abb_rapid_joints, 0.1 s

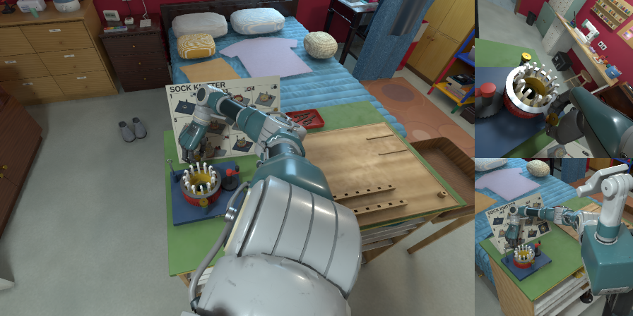R joints 11 59 -2 53 95 -89 -106, 398 -534 96, 1 0 -100, 33 94 0, 19, tips 15 29 124, 24 61 125, 6 65 125, -10 40 66, -22 39 59. Torso joints 804. Base. Head -70 50. Camera 79 -79 741, 22 -60 -77, -94 -34 0
MoveAbsJ [11.4,59.2,-1.6,52.7,95.3,-88.9,-105.5], vmax, fine, tool0;
g_MoveTo 18.9;
Set_thumb [14.8,29.4,124.1];
Set_index [23.9,61.5,125.3];
Set_middle [6.1,65.2,124.9];
Set_ring [-10.2,39.8,65.6];
Set_little [-21.5,39.0,59.2];
Set_torso [803.9];
Set_base [0.0,0.0,0.0];
Set_head [-69.9,50.0];

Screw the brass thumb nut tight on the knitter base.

MoveAbsJ [-0.4,59.7,6.9,61.2,97.8,-78.2,-90.3], vmax, fine, tool0;
g_MoveTo 3.0;
Set_thumb [15.8,42.4,121.1];
Set_index [22.8,54.5,123.3];
Set_middle [6.0,58.6,123.0];
Set_ring [-10.2,39.9,63.1];
Set_little [-20.5,39.9,56.2];
Set_base [0.0,-0.1,0.0];
